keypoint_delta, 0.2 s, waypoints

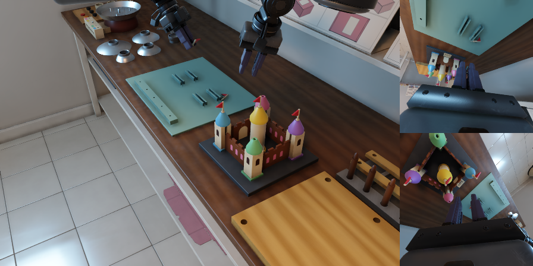R 111 466 872, -25 95 17, -97 -26 4, 24. L -55 533 1191, 49 80 -35, 63 -5 77, 9. Base. Camera 748, -2 61 79, 100 4 0

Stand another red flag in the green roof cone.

R495492556487500498493492518 L521480467513482484523478488 B499500500
